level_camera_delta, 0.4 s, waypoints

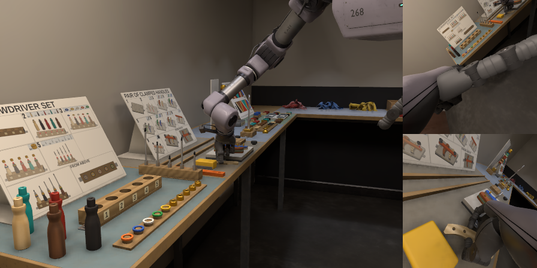R 70 346 1287, -1 100 0, 5 0 100, 10, tips 15 27 108, 22 61 109, 5 44 71, -11 40 63, -27 37 57. L 316 74 386, 15 99 -8, 86 -17 -48, 76, tips 122 -1 32, 30 -143 97, 5 -40 64, -11 -38 59, -27 -36 55. Base. Camera 1196, 0 18 98, 100 0 0

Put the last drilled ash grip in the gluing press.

R499469500500500500490t501509497i499492497m500500495r500500496l500500497 L499501500500500500499t500500500i500500500m500500501r500501500l500501501 B500500500
